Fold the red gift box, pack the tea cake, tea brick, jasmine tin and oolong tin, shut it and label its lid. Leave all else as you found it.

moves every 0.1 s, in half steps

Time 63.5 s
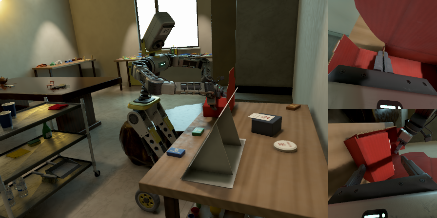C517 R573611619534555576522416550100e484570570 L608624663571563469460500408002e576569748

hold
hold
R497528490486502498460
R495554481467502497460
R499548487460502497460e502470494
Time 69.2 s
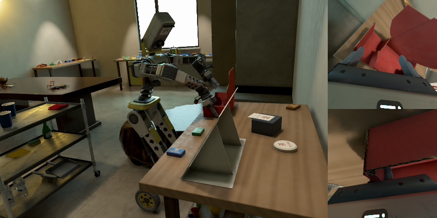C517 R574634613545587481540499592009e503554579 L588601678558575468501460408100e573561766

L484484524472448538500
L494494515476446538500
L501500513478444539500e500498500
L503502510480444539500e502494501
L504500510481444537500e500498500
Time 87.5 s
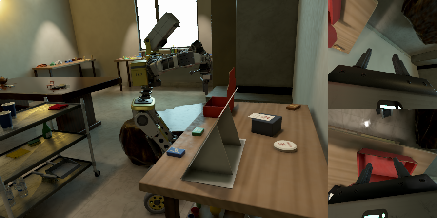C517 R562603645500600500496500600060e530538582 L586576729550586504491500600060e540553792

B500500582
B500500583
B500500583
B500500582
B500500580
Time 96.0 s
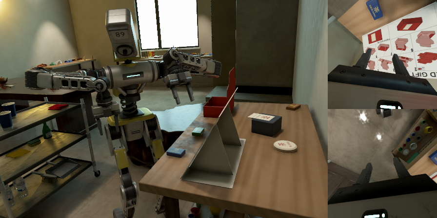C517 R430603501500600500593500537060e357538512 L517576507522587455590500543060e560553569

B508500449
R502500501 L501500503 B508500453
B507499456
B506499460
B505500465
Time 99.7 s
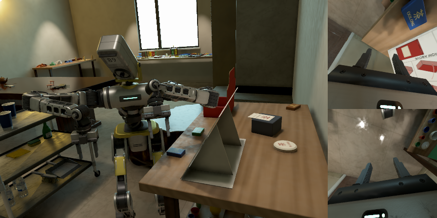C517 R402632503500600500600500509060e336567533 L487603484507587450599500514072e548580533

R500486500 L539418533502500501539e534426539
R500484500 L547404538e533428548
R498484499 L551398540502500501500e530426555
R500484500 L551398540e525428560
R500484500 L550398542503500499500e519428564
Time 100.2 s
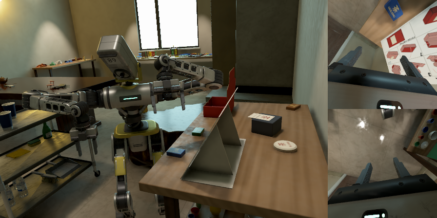C517 R402628503500600500600500509060e336566533 L500578494506587451599500513110e557560547

R500484500 L553400541504500500500e514434566
R500484500 L562406538e514448566
R500484500 L575418534502500501500e517462570
R500484500 L595446526504500500500e525486566
R500484500 L612474515504500500500e530516553
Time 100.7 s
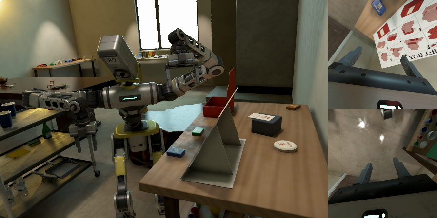C517 R401623503500600500600500509060e336564534 L519555504506589454599500513110e562548566

R501484498 L619492509504500500500e531532541
R501484498 L622498508504500500500
R501482498 L622500508506498500500
R500484500 L623502506506498500500
R500484500 L621502506504500500500
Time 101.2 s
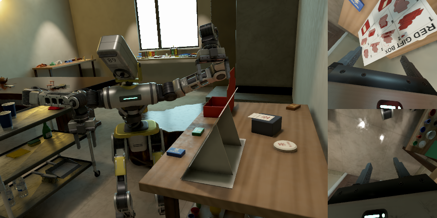C517 R402619503500600499600500509060e336563534 L549554506505591459599501513110e569557574

R500484500 L621502506504500500500e507508516
R501484498 L621508506505500498500e504502512
R501484498 L618518502
R500484500 L605544497503500499500
R500484500 L591572489503498499500
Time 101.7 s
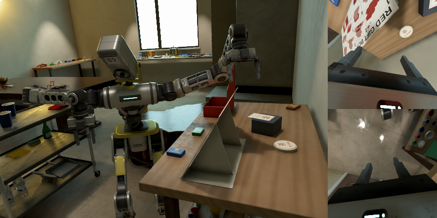C517 R402614503500600500600500509060e337561535 L584559507504593463599501512110e571560577

R501484498 L580590485503498499500
R501484498 L571598484
R500484500 L567600484501500498500
R500484500 L564600485
R501484498 L564600485502500501500
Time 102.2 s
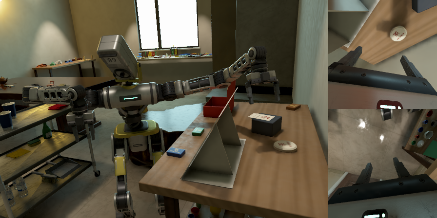C517 R402609502500600500600500509060e337559535 L604586503505593464599500513110e574570579

R501484498 L565602483502500501500
R500484500 L565600483
R500484500 L562600484501500498500
R500482500 L551606486
R501484498 L536608486
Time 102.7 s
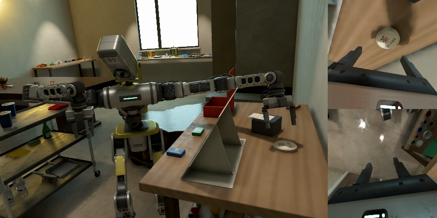C517 R402605502500600500600500509060e338558535 L619611499504594466599500513110e573575572

R500488500 L519588490e499520482
R500492500 L506562491e499514491
R500496500 L500530496e501508496
hold
hold
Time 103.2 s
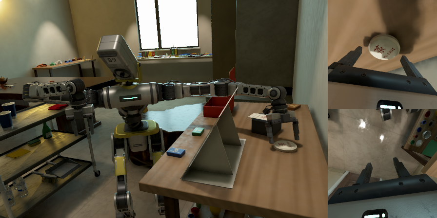C517 R402603502500600500600500509060e338557535 L623629497504594466599500513110e573579570

hold
R500500500
hold
R500498500 L500500500
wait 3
L504506501
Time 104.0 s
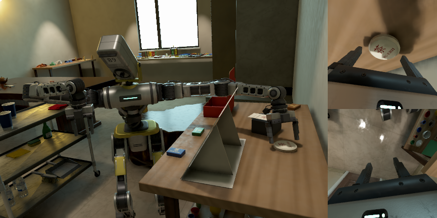C517 R402603502500600500600500509060e338557535 L623628497505594466599500513110e573579570

L508512501
L507522499
L501528496
L499524497
L501516498
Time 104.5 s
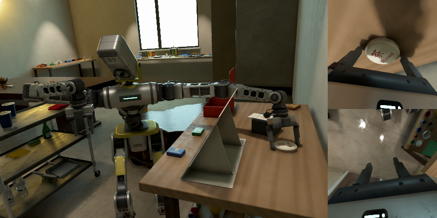C517 R402603502500600500600500509060e338557535 L624634497505594466599500513110e572581568

L501508498
hold
hold
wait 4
L500498500
hold
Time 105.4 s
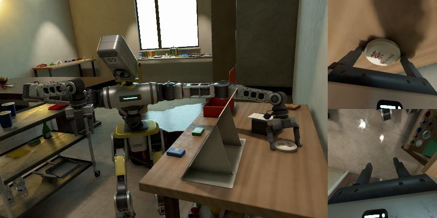C517 R402603502500600500600500509060e338557535 L624635497505594466599500513110e572581568

hold
hold
L500500500502500501479
hold
L500500500500500500500
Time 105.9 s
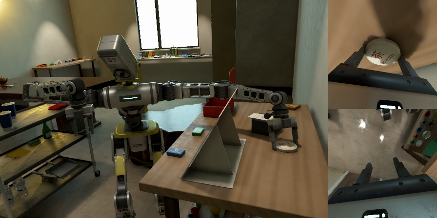C517 R402603502500600500600500509060e338557535 L624635497504594466599500513093e572581567

hold
hold
L500500500500500500495
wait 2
L500470500
L497438501
L487408501
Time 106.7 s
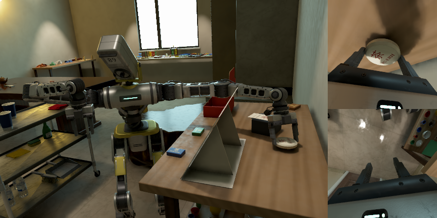C517 R402603502500600500600500509060e338557535 L624628497504594466599500513093e572579568

L475392498
L462388498e500460517
L453390498
L451392499
L451392499
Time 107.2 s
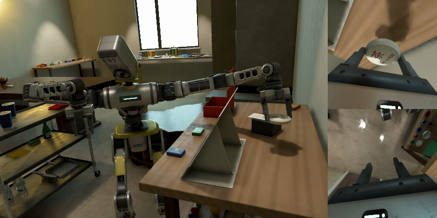C517 R402603502500600500600500509060e338557535 L614598497505594466599500513093e572570571

L451392499
L449392499
L450394497
L449394499500502500500e474442479
L442398498e471442482
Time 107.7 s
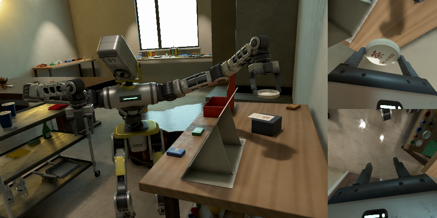C517 R402603502500600500600500509060e338557535 L601572496504594466599500513093e567557567

L432408498e473450487
L413436497
L395464499
L386486499
L382496500499502502500
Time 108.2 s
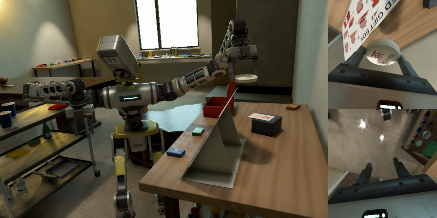C517 R402603502500600500600500509060e338557535 L575554496505594466599499512093e564551567

L382502500e501498503
L382502498e492484503
L380502497501502503500e486478497
L378502498e482478486
L378502498e479476478
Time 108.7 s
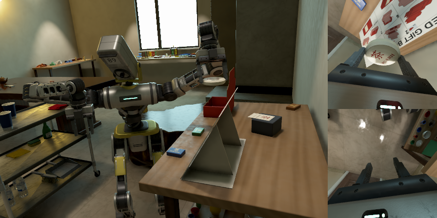C517 R402603502500600500600500509060e338557535 L543554496504594466599499511093e562548566

L380500499e472474474
L380500497499502502500e467472469
L380502497e461470467
L380508497e456470465
L384518499500502500500e454474464
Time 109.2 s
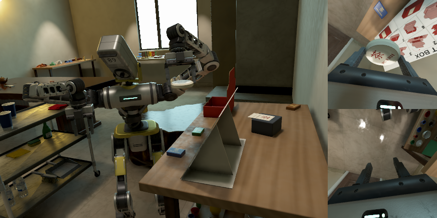C517 R402603502500600500600500509060e338557535 L513554496504594466599500511093e552540558

L393540498e461484467
L403560500e468494468
L412576499e473502465
L416582499e470506462
L418584499e466508461
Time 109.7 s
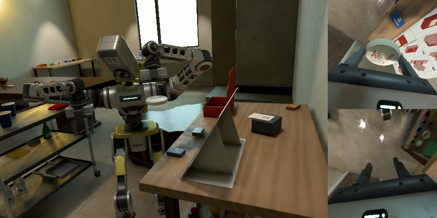C517 R402602502500600500600500509060e338557535 L486569496504594466600499510093e542538548

L423582499e462516455
Re501492503 L437566501500502500500
L457544500
L480520501
L494506500
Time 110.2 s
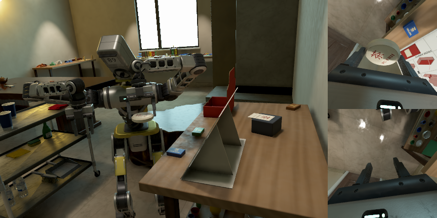C517 R402603502500600500600500509060e338556535 L469586496504594466600499509093e534540540

hold
hold
B500500499
B500500492
B500500479
B500500464
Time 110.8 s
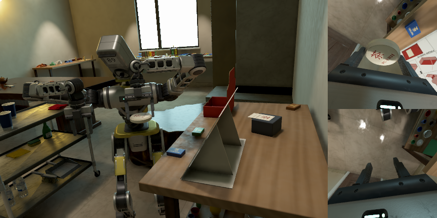C517 R400603503500600500600500507060e336556538 L467586495503594466600500507093e533540537

R497500501 B500500451
L497500501 B500500441
B500500434
R499500502502500501500 B500500429
B500500428
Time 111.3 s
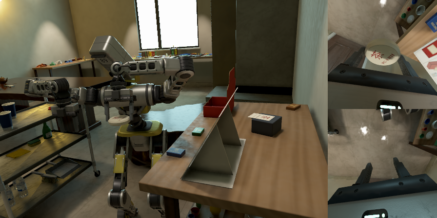C517 R381603514500600500599500486060e325556564 L445587493496594466599500486093e516540519

L500498500 B500500431
B500500437
B500500446
R501500498 B500500458
B500500471
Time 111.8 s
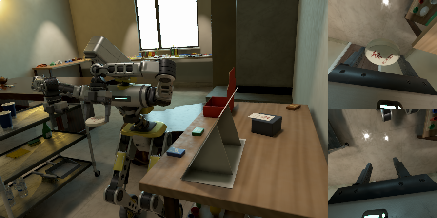C517 R362603533500600500592500462060e321556592 L418586496487594468592499462093e497540505

L503500499 B500500486
R503500499 B496500497
L503500499 B487500501
B475500501
B463500500
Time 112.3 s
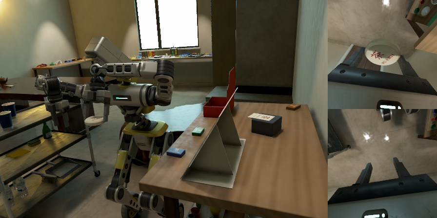C517 R363603540500600501591500459060e323556599 L418587501487594469592500460093e497540508

B453500500
B445500500
B439500500
B436500500
B436500500
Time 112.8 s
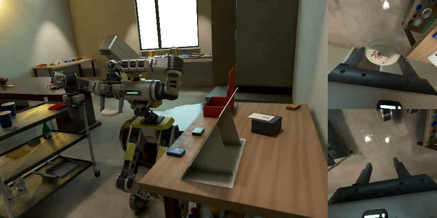C517 R375603568500600501591500459060e335556627 L431586529486594468592500460093e509540536

B438500500
B441500500
L500500500502500501500 B447500500
B455500500
B465500500
